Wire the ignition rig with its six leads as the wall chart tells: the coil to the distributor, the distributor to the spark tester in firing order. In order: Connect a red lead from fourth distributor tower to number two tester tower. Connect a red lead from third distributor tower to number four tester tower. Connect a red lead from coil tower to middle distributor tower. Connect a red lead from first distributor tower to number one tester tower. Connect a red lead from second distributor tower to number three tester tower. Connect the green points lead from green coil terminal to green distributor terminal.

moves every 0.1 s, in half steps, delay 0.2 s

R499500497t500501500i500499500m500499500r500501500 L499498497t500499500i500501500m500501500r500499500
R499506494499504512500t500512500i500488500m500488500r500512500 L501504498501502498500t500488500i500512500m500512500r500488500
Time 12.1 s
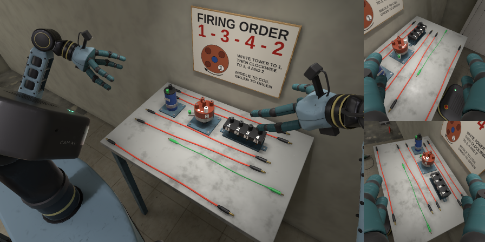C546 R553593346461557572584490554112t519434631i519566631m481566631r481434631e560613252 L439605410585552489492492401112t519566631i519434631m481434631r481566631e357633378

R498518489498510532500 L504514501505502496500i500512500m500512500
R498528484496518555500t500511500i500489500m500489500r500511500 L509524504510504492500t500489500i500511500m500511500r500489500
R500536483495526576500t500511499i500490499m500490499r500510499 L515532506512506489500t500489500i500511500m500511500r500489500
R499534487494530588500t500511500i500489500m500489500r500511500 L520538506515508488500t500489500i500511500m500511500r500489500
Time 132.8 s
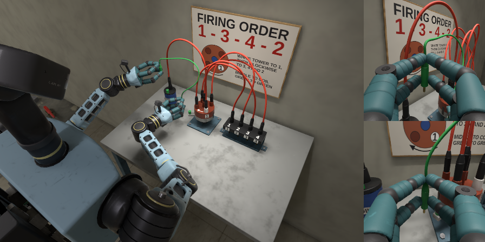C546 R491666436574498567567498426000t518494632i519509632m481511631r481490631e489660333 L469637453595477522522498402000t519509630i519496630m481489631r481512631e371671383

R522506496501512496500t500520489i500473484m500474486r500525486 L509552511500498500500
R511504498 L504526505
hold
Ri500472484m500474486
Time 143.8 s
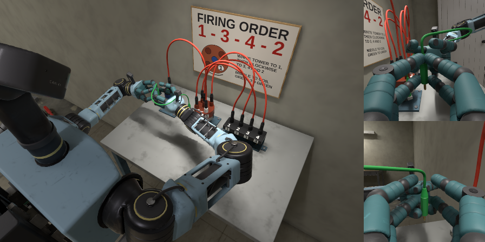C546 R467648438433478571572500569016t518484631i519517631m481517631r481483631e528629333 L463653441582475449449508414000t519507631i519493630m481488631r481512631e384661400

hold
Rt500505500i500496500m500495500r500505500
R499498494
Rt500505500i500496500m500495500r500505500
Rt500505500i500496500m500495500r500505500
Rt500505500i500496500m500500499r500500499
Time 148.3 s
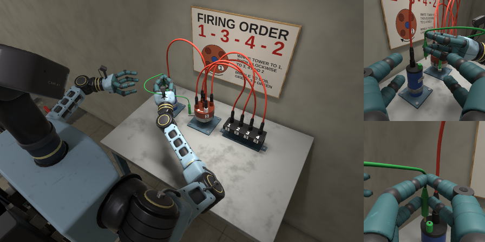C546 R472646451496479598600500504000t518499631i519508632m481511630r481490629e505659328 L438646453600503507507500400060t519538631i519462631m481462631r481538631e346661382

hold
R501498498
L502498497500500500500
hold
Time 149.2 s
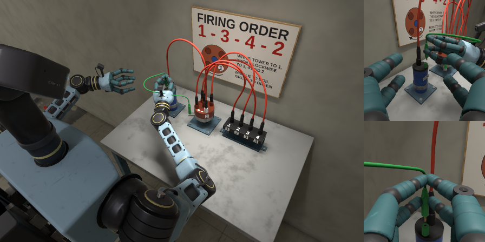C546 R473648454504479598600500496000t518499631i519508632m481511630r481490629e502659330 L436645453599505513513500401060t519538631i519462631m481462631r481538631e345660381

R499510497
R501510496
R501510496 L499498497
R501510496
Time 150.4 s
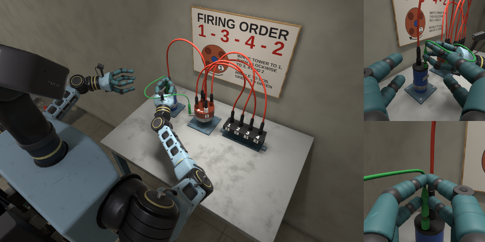C546 R473652454504476597600500496000t518499631i519508632m481511630r481490629e500659330 L436645453599505513513500401060t519538631i519462631m481462631r481538631e345660381

hold
hold
hold
R501504498502500501500
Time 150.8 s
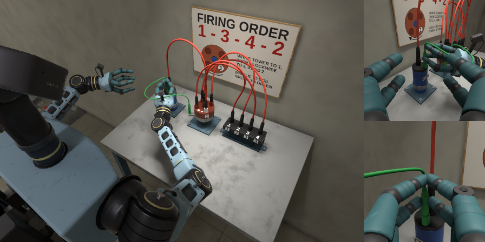C546 R473654454504478598600500496000t518499631i519508632m481511630r481490630e500659331 L436645453599505513513500401060t519538631i519462631m481462631r481538631e345660381

R501496496506500502500
R501494496
R501494496503500499500
hold
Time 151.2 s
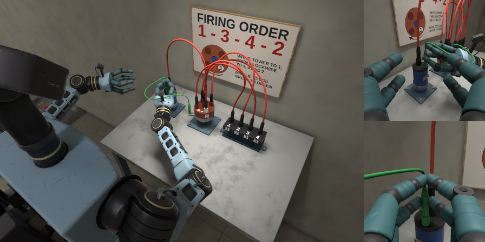C546 R473654454504476597600501496000t518499631i519508632m481511630r481490629e500660330 L436645453599505513513500401060t519538631i519462631m481462631r481538631e345660381

hold
R499498497t501521486i500466476m500471482r500527483
R501500496t501507494i500482489m500483492r500515493
R499502487499502502500t500491499i500502497m500499499r500499500
R500504476t500485500i500510499m500505501r500493502e510508485
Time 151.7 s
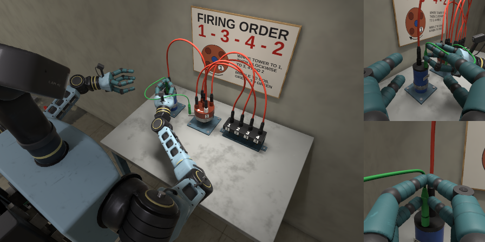C546 R473653454504476597600500496000t518498631i519508632m481512630r481490629e500660330 L436645453599505513513500401060t519538631i519462631m481462631r481538631e345660381

R498512453493500503500m500506501r500493502
R498520431487500501500t500492501i500508501r500493501
R498524417480500501500m500503500r500497500
R498524414476500500500m500501500
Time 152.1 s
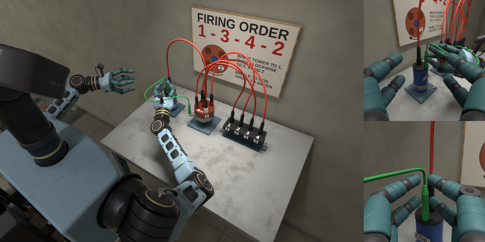C546 R473655449505479598600501495014t518484631i519515631m481516631r481484631e503663324 L436645453599505513513500401060t519538631i519462631m481462631r481538631e345660381

R496522420473500501500e540510445
R495520429473500501500e541500458
R495514453
R498508477490498500500
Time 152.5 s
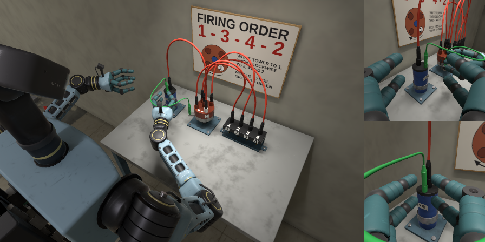C546 R472659436506492600600501495017t518483631i519517631m481518631r481483631e507667315 L436645453599505513513500401060t519538631i519462631m481462631r481538631e345660381

R500502493
R501498496500500500500
hold
hold
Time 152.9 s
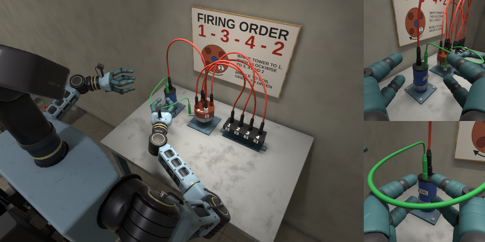C546 R472662431505501600600501495018t518483631i519517631m481518631r481483631e511666312 L436645453599505513513500401060t519538631i519462631m481462631r481538631e345660381

R501500498
R501500498
R502500494t500494500i500506500m500506500r500494500
R500504471496502499500t500484500i500516500m500516500r500484500
R500508442492504502500
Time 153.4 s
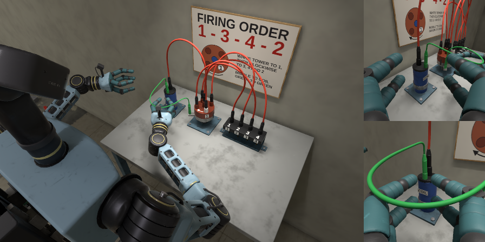C546 R472661431505500600600501495018t518483631i519517631m481518631r481482631e511666311 L436645453599505513513500401060t519538631i519462631m481462631r481538631e345660381

R504510416487508501500m500510500 L501498496
R508510399484510502500
R512508392483512500500
R512506392482514502500
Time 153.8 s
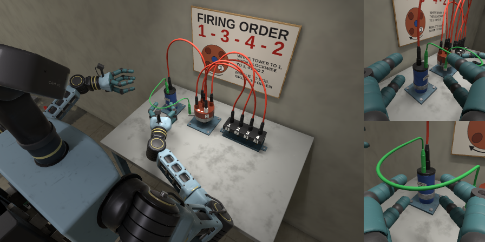C546 R472663420508506599600501492048t518467631i519532631m481532631r481468631e514667303 L436645453599505513513500401060t519538631i519462631m481462631r481538631e345660381

R512504404482514502500
R509502422482512502500
R506500451
R503498478494504501500
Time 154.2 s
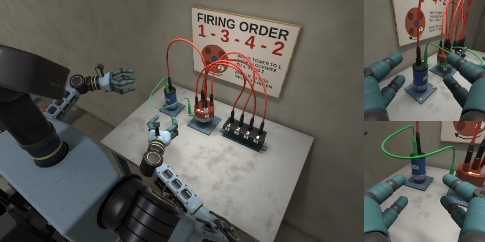C546 R474665402515518597599501484049t518467631i519533631m481532631r481467631e517668292 L436645453599505513513500401060t519538631i519462631m481462631r481538631e345660381

hold
R501498498500502500500
hold
R501500496
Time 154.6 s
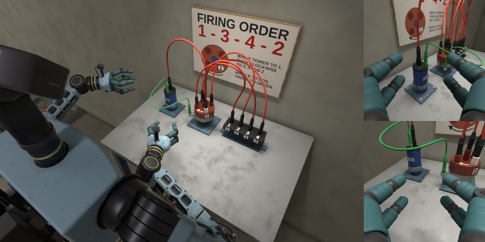C546 R475665398517522596598501482049t518467631i519533631m481532631r481467631e517668290 L436645453599505513513500401060t519538631i519462631m481462631r481538631e345660381

hold
hold
hold
hold
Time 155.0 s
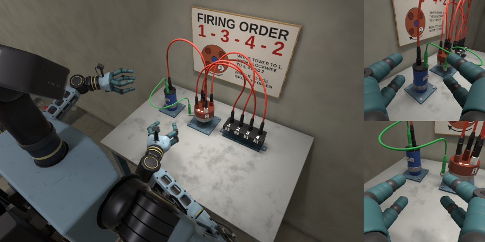C546 R475665398518521596598500482049t518467631i519533631m481532631r481467631e517668290 L436645453599505513513500401060t519538631i519462631m481462631r481538631e345660381

hold
hold
hold
hold
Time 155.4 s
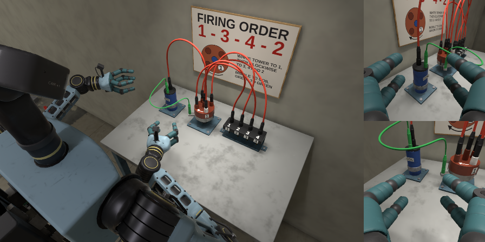C546 R475665398518521596598500482049t518467631i519533631m481532631r481467631e517668290 L436645453599505513513500401060t519538631i519462631m481462631r481538631e345660381

hold
hold
hold
hold
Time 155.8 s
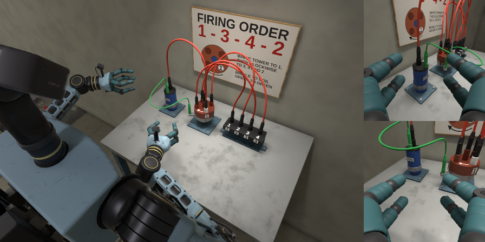C546 R475665398518521596598500482049t518467631i519533631m481532631r481467631e517668290 L436645453599505513513500401060t519538631i519462631m481462631r481538631e345660381

done
